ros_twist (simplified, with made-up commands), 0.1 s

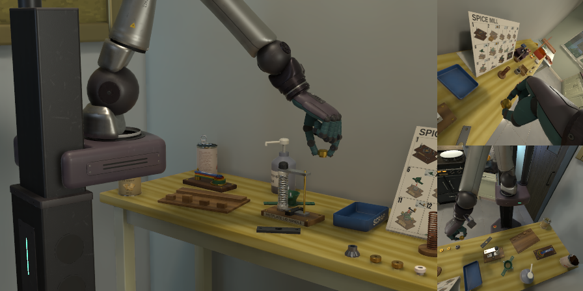R 417 -308 982, 0 0 -100, 47 -88 0, 10, tips 15 29 124, 16 63 126, 7 45 63, -10 42 56, -22 42 51. Base. Camera -663 -1308 1281, 60 77 -19, 79 -62 0

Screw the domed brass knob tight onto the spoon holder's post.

twist: {linear: {x: 0.034, y: 0.236, z: -0.034}, angular: {x: 0.00, y: 0.00, z: 0.39}}
gripper: {position: 0.000}
thumb: {thumb_x: 0.000, thumb_y: 0.000, thumb_z: 0.000}
index: {index_x: 0.000, index_y: 0.000, index_z: 0.000}
middle: {middle_x: 0.000, middle_y: 0.000, middle_z: 0.000}
ring: {ring_x: 0.000, ring_y: 0.000, ring_z: 0.000}
little: {little_x: 0.000, little_y: 0.000, little_z: 0.000}
cmd_vel: {linear: {x: 0.000, y: 0.000}, angular: {z: 0.00}}
